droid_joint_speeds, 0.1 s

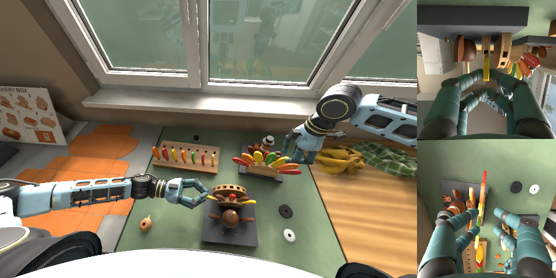R joints 109 67 -108 120 96 -86 -129, 412 -259 219, 0 0 -100, -100 0 0, 24, tips 19 -20 131, 19 20 131, -19 20 131, -19 -20 131. L joints 37 67 -89 119 -12 30 -42, 284 38 115, 1 -98 -17, 100 1 0, 3, tips 19 9 130, 19 -10 130, -19 -4 130, -19 6 130. Torso joints 687. Base. Camera 128 7 631, 62 6 -78, 9 -100 0

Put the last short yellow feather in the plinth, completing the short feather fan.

[0.00, 0.00, 0.00, 0.00, 0.00, 0.00, 0.00, 0.78, 0.000, 0.000, 0.000, 0.000, 0.000, 0.000, 0.000, 0.000, 0.000, 0.000, 0.000, 0.000, 0.00, -0.04, 0.00, -0.01, -0.01, -0.03, 0.00, 1.00, 0.000, 0.000, 0.000, 0.000, 0.000, 0.000, 0.000, 0.000, 0.000, 0.000, 0.000, 0.000, 0.000, 0.000, 0.000, 0.00]
